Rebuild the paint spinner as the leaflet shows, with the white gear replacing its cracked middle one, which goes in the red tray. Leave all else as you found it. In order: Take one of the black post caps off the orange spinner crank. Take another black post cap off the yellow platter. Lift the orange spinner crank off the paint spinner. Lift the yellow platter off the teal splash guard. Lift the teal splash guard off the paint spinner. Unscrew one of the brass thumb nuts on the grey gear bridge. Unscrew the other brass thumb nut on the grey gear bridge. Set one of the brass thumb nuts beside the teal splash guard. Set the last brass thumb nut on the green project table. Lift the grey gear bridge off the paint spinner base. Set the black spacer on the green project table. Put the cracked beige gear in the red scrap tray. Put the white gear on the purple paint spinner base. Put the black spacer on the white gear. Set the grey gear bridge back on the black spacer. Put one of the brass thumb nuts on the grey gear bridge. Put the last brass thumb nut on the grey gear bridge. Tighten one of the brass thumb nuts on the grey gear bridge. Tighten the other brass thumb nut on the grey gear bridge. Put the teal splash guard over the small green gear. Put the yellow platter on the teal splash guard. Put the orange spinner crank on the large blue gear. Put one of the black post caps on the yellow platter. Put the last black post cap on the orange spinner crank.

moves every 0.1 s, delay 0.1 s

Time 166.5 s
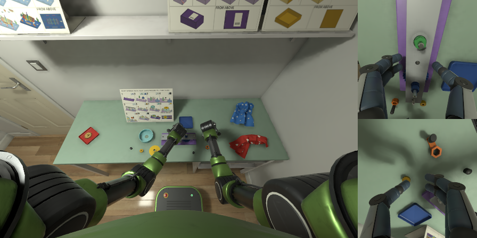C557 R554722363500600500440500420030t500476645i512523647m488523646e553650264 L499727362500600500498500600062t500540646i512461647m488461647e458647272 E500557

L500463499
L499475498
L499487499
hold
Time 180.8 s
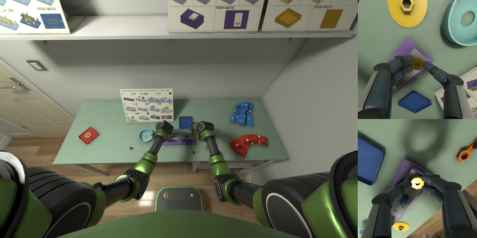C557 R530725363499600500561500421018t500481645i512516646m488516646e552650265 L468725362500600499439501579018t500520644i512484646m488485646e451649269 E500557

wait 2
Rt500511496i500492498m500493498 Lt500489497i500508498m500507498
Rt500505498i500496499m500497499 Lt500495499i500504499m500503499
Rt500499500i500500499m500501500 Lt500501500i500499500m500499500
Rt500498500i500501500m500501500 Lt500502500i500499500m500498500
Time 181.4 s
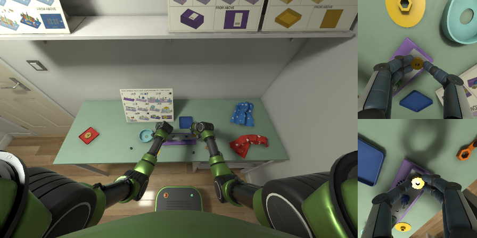C557 R530725363499600500560501420020t500480645i512517646m488517647e552650265 L468725362500600500440500580020t500521645i512483647m488484646e451649268 E500557

Rt500497500i500503500m500502500 Lt500503500i500497500m500497500
Rt500496500i500504500m500504500 Lt500504500i500496500m500496500
Rt500493500i500509500m500509500 Lt500507500i500491500m500491500
Rm500509500 Lt500505500
Rm500506500 Lm500493500
hold
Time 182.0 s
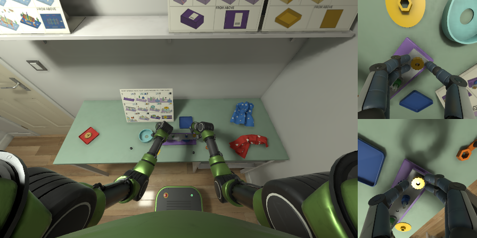C557 R530725363499600500560501420034t500474645i512525646m488525647e552650265 L468725362500600500440500580034t500527645i512476647m488477646e451649268 E500557

hold
R501499498499485500500 L500499499500484500500
R501499498499463500500 L500499499499463500500
R500499500500443500500 L501499500499443500500
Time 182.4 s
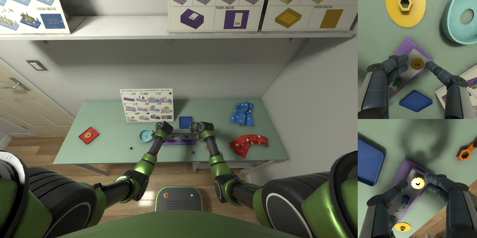C557 R530725363500600500562500422038t500472645i512527646m488527647e552650265 L468725362501600500438500578038t500528645i512473647m488473646e451649268 E500557

R500499500500431501500 L501498501500432500500
R499498502500427501500 L500498501500427501500
R499498501500425501500 L499498500500425501500
R499498500500424501500 L499498499499424501500
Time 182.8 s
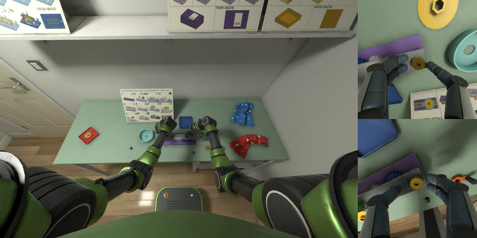C557 R530725363501600499597499477038t500472645i512527646m488527647e553648275 L469725362502600500403502523038t500528645i512473647m488473646e456645279 E500557

R499498499499424501500 L498497498499424501500
R498497498498424501500 L498497498498424501500
R498497498498424500500 L498498498498424500500
R499498498498424500500 L499498498498424500500
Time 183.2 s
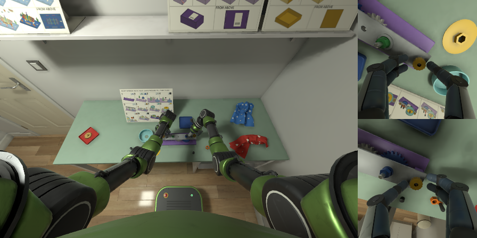C557 R530725363501600501582499557038t500472645i512527646m488527647e551641290 L469725362501600502417502444038t500528645i512473647m488473646e458639293 E500557

R499498498498424500500 L499498498499424500500
R499498497498424499500 L499498498499424499500
R499497497499424499500 L499498498499424499500
R499498497499424499500 L499498498499424498500
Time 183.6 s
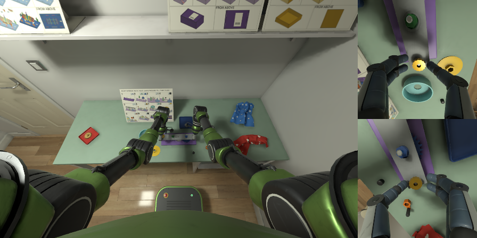C557 R530725363500600501514499599038t500472645i512527646m488527647e546634301 L469725362499600502486502401038t500528645i512473647m488473646e455635299 E500557

R500498497500424499500 L499498498499424499500
R500499498500424498500 L500499498500423499500
R501499498500424498500 L501499498500423499500
R501499498500424498500 L501499498500424498500
